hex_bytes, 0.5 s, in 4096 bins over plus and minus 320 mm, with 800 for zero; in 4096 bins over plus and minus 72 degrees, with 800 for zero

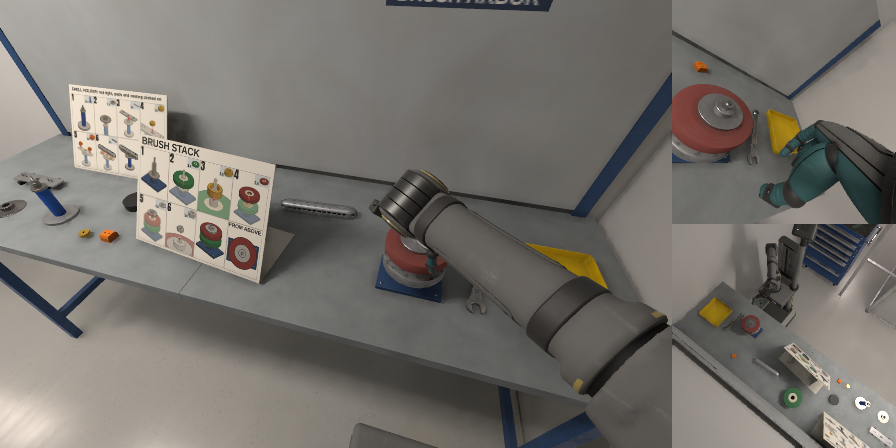R 187 393 332, 8 100 2, 85 -7 52, 26, tips 13 13 104, 13 66 105, 5 37 62. Base. Head 16 43. Camera 625, 0 68 73, 100 0 0

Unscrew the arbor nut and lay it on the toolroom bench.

A2F9588D48728057EFACB800800800800800800800800800800800800800800
